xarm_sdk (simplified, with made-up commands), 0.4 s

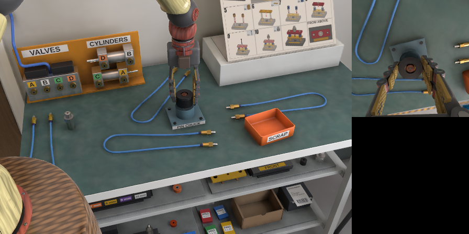R 431 -577 940, 0 0 -100, -39 -92 0, 52. Camera -434 -155 1651, 70 -32 -64, -44 -90 -3
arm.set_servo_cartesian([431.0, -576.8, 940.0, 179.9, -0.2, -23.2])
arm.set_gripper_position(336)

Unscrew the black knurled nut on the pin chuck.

arm.set_servo_cartesian([430.9, -576.0, 939.8, 179.9, -0.2, 17.8])
arm.set_gripper_position(276)
